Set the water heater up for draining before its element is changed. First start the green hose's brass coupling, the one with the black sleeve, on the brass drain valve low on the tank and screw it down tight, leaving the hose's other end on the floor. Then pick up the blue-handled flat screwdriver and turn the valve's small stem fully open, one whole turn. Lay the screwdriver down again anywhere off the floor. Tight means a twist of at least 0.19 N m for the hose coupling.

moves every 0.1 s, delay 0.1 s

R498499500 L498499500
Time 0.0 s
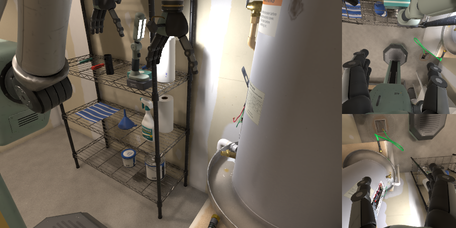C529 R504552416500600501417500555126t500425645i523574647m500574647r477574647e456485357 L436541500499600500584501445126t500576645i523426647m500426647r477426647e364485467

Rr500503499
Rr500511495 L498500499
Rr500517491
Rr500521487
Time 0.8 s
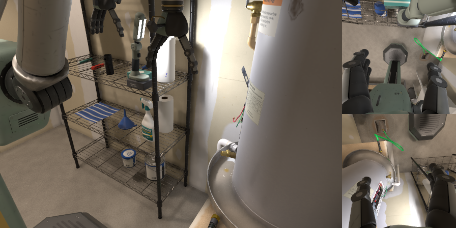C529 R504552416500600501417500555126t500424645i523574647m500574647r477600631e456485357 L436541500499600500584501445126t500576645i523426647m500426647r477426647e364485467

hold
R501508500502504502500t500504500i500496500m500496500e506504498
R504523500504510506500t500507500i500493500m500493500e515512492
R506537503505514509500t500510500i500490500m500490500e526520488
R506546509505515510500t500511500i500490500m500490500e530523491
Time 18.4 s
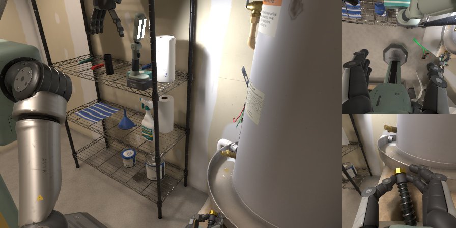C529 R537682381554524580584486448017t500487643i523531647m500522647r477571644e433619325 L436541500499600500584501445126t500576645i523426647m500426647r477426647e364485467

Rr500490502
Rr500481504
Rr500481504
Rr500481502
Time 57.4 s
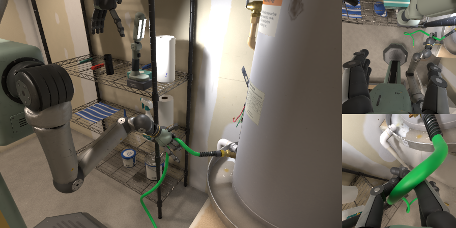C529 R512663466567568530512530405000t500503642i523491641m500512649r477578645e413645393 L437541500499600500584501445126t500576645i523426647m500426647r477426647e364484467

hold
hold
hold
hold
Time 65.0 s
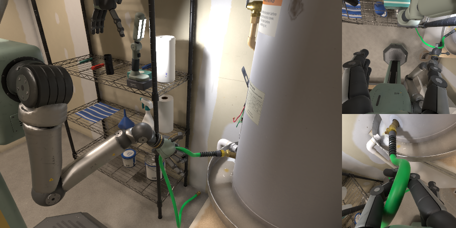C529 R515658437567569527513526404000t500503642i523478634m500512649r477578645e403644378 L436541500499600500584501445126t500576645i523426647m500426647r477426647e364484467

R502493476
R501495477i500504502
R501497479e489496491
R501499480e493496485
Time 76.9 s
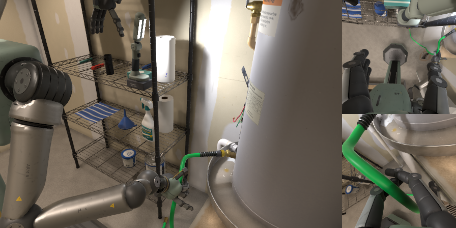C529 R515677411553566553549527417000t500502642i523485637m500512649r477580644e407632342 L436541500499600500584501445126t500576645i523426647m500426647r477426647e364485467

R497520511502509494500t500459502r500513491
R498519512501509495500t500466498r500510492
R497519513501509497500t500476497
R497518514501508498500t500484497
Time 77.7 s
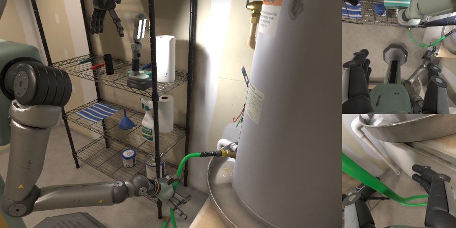C529 R514694423571558540530526408073t500447642i523538647m500538647r477602629e391638365 L436541500499600500584501445126t500576645i523426647m500426647r477426647e365485467

R495511521500506501500t500511502e506504510
R495508521499506502500t500510502e508505509
R495507522499505503500t500507501e508505511
R495506523500504503500e507505515
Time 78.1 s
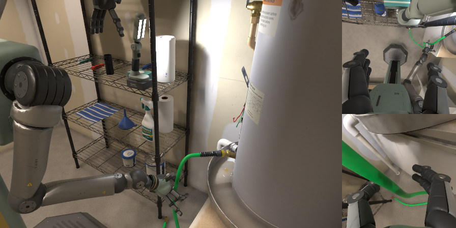C529 R512700431573560532520526406064t500456644i523538647m500538647r477602629e394640369 L436541500499600500584501445126t500576645i523426647m500426647r477426647e365485467

R495504518500504502500e506504512
R497502510
Rt500501500
hold
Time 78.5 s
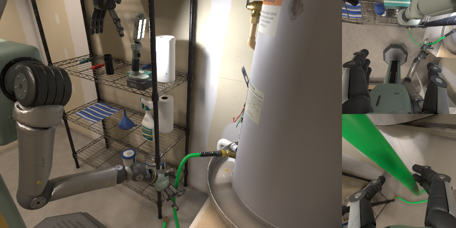C529 R510702439573562528514526405061t500459645i523538647m500538647r477602629e396642374 L436541500499600500584501445126t500576645i523426647m500426647r477426647e364485467

hold
R489489487t500503500i500497500m500497500
R480478475499500500500t500505500i500495500m500495500e486488467
R481466478495500499500t500505500m500495500e489489469
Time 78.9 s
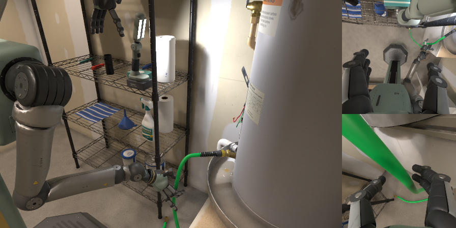C529 R508699435573563528514526404058t500461645i523537647m500537647r477602629e394641372 L436541500499600500584501445126t500576645i523426647m500426647r477426647e364485467

R489459489492500498500t500505500i500495500m500495500e491494489
R495455499490500498500t500501500i500499500m500499500e500501500
R500454505489500497500t500509499i500493499m500493499r500498502e511506507
R505455508488500497500t500501500i500499500m500499500r500501500e513510525
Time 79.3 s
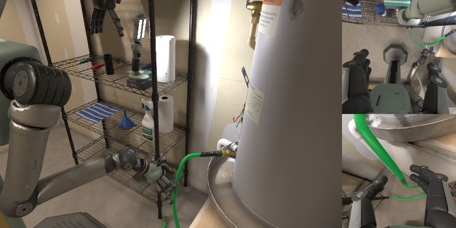C529 R503682431574564521515514402050t500465645i523532647m500532647r477602629e391638364 L436541500499600500584501445126t500576645i523426647m500426647r477426647e365485467

R508454510487500497500t500504499i500497499m500496499r500500501e514513543
R512460512485500497500t500499500i500501500m500501500r500501499e527515549
R517466515483500496500e536513555
R523474518481500496500r500501499e536508560
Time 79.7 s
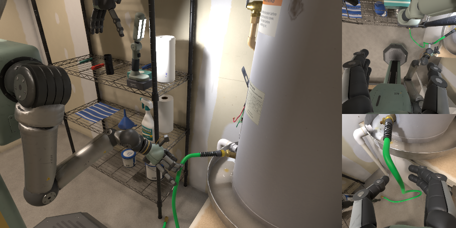C529 R508664435577563508516493402043t500468644i523530646m500529646r477602629e399643378 L436541500499600500584501445126t500576645i523426647m500426647r477426647e365485467

R526482518481500496500
R529485518481500496500m500501500
R530486518482500496500e526494548
R532488518482500495500e524491544
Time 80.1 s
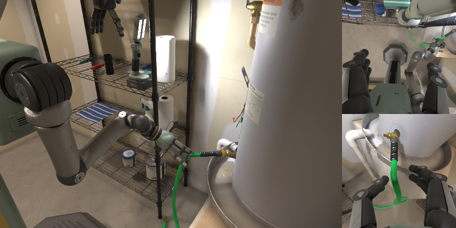C529 R520656443581559492516465408045t500468644i523530646m500530646r477603629e413644400 L436541500499600500584501445126t500576645i523426647m500426647r477426647e364485467

R534492518483500495500e524489538
R538498516484500496500e525488533
R541503513486500497500e522487531
R537507510490499497500e521489523
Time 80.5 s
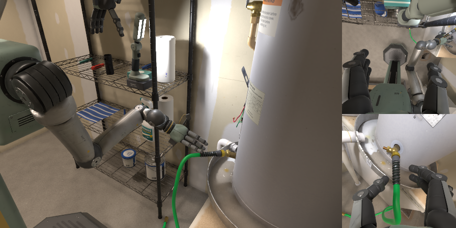C529 R536654450584550478513442419045t500468644i523530646m500531646r477603629e423640417 L436540500499600500584501445126t500576645i523426647m500426647r477426647e364485467

R532509508493499498500
R524508504495499499500
R516504502497500499500
R507501501
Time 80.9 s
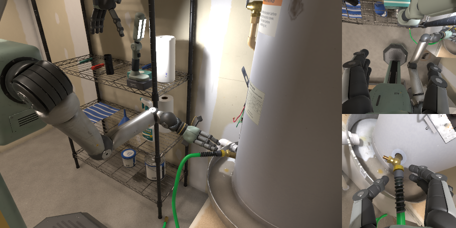C529 R549658452585546473512434426045t500468644i523530646m500531646r477603629e433636424 L436541500499600500584501445126t500576645i523426647m500426647r477426647e364485467

hold
hold
hold
R503503497t500501500i500499500m500499500
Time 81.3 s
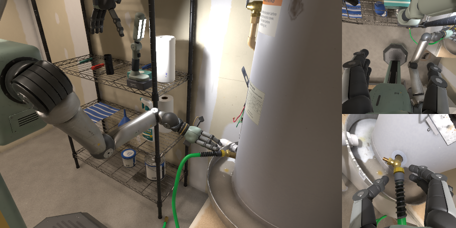C529 R551658453585545473512434426045t500468644i523530646m500531646r477603629e434635425 L436540500499600500584501445126t500576645i523426647m500426647r477426647e364485467

R506507495t500504500i500496500m500495500
R507508493
R507507494t500504500i500496500m500495500
R504504496t500501500i500500501m500501500
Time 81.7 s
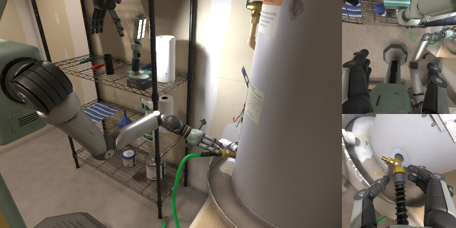C529 R553661451585545473512434426039t500470645i523527646m500527646r477603629e436636423 L436541500499600500584501445126t500576645i523426647m500426647r477426647e364485467

Rt500507499i500495499m500495499r500498502
Rt500501500i500499500m500499500r500499500
Rt500502500i500498500m500498500
Rt500511497i500491498m500492498r500496503
Rt500502501i500498501m500498501r500502499
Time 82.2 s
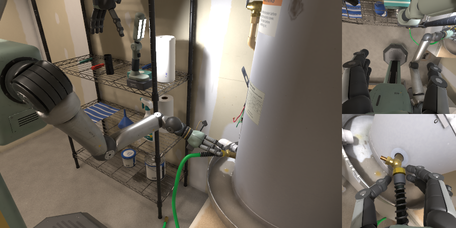C529 R554662450585545473512434426033t500474644i523525646m500524646r477601630e436636423 L436540500499600500584501445126t500576645i523426647m500426647r477426647e364485467

Rt500503501i500496501m500497501
Rt500501502i500498501m500503501
Rt500503501i500495500m500502500
Rt500505500i500495500
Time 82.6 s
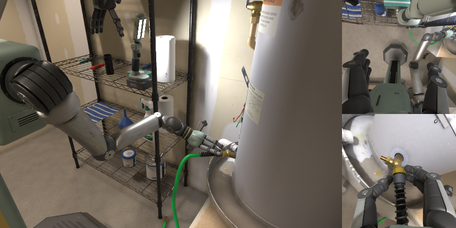C529 R554662450585545473512434426026t500478645i523520647m500522647r477603629e436636423 L436540500499600500584501445126t500576645i523426647m500426647r477426647e364485467

Rt500505500i500495500
Rt500500499i500495500
Rt500499500i500495500
Ri500495500
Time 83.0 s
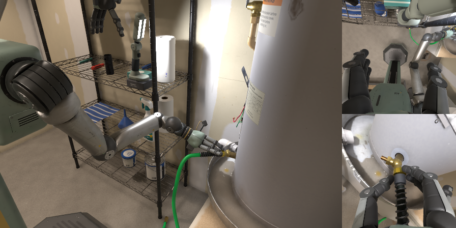C529 R554662450585545473512434426026t500479645i523514647m500524647r477603629e436636423 L436541500499600500584501445126t500576645i523426647m500426647r477426647e364485467

Rt500505498i500497498m500497499
Rt500513495i500491496m500491497r500497503
Rt500520492i500487494m500486496r500493506
Rt500518493i500486494r500492506
Rt500520491i500483492m500487496r500493506
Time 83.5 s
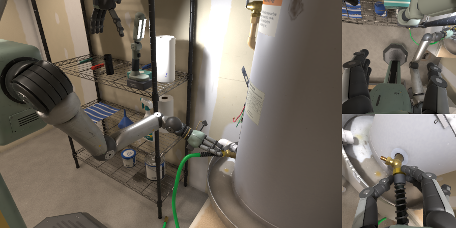C529 R554662450585545473511434426021t500481644i523513647m500520646r477599632e436636423 L436541500499600500584501445126t500576645i523426647m500426647r477426647e364485467

Rt500523490i500481491m500485495r500494505
Rt500525488i500478490m500482494r500493504
Rt500528485i500476488m500480492
Rt500529485r500497502
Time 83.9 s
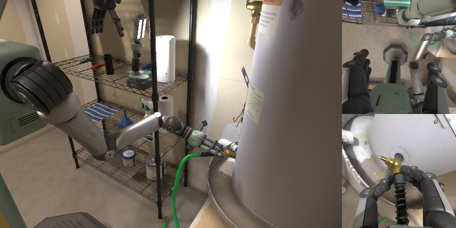C529 R554662450585545473511434426020t500482644i523513646m500520646r477590639e436636423 L436541500499600500584501445126t500576645i523426647m500426647r477426647e364485467

Rm500480492
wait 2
R498498499504499501500
R499498498509499502500
R499498498511500502500
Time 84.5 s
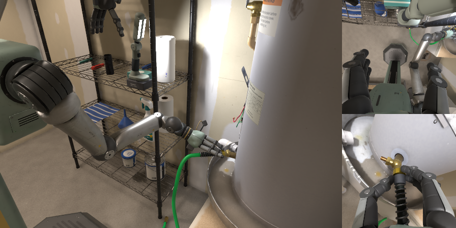C529 R554662450585546474511436424019t500482644i523513646m500520646r477587642e436636423 L436541500499600500584501445126t500576645i523426647m500426647r477426647e364485467

R499498498511500502500
R499498498512500502500
R499498498512500502500
R499498498511500502500
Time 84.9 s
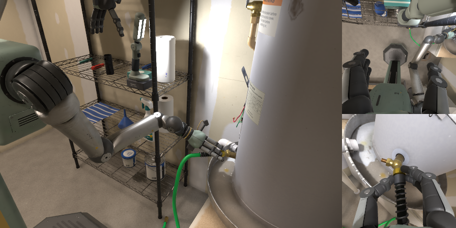C529 R554662450584551482512450415019t500482644i523512646m500520645r477587642e433637421 L436540500499600500584501445126t500576645i523426647m500426647r477426647e364485467

R499499498511500502500
R498499498510500502500
R498499498508500502500
R498499498507500501500
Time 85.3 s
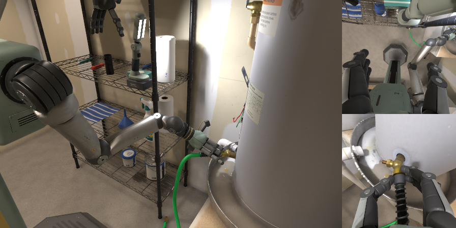C529 R554662450583555490513464407019t500482644i523512646m500519645r477587642e431638420 L436540500499600500584501445126t500576645i523426647m500426647r477426647e364485467

R498499498507499501500
R498499498507499502500
R498499498507500502500
R498500498507500501500
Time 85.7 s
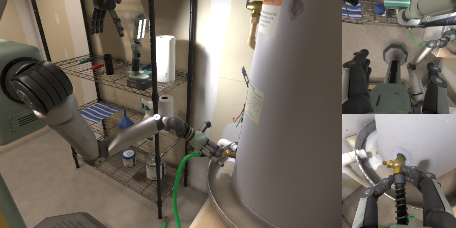C529 R554661450582557496513474404019t500482644i523512646m500519645r477587641e429639419 L436541500499600500584501445126t500576645i523426647m500426647r477426647e364485467

R498500498507500501500
R498500499507500502500
R498500499507499502500
R498500499507499501500t500528485m500479491r500502499
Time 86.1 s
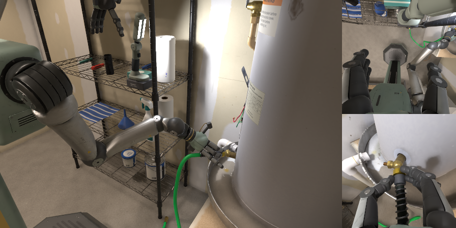C529 R555661450581558501513484402019t500483644i523512646m500519645r477587641e428639419 L436540500499600500584501445126t500576645i523426647m500426647r477426647e364485467

R498500498507500501500
R498500498507500502500e498501496
R498500499507499502500
R498500499507499501500
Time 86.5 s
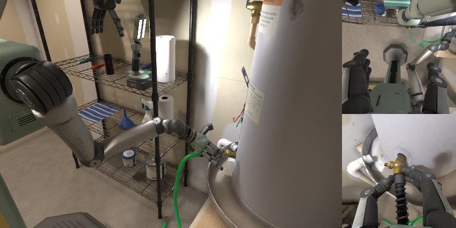C529 R555661449580559507513495401019t500483644i523511646m500519645r477588641e426639418 L436541500499600500584501445126t500576645i523426647m500426647r477426647e364485467

R498501499507500501500
R498501499507500502500e498502497
R498501499507499502500e499503493
R498501499507499501500e499503491
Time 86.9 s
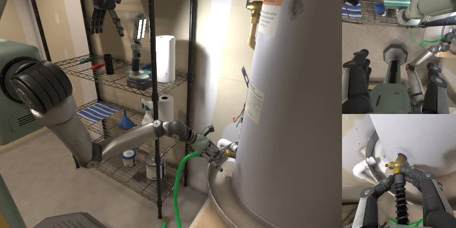C529 R555661449580559513513505401019t500483644i523511646m500519645r477589640e425640417 L436541500499600500584501445126t500576645i523426647m500426647r477426647e364485467

R498501499507500501500
R498501500506500501500e499502496
R498501500504499501500i500480489 L498500500
R498501500503499501500
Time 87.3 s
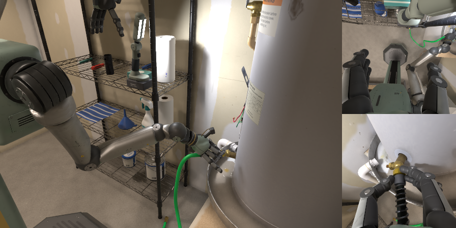C529 R555661449579558518512514402019t500483644i523510646m500519645r477589640e424641414 L436541500499600500584501445126t500576645i523426647m500426647r477426647e364485467

R498501500503499501500
R498501500503499501500
R498501500503499501500
R498501500503500501500
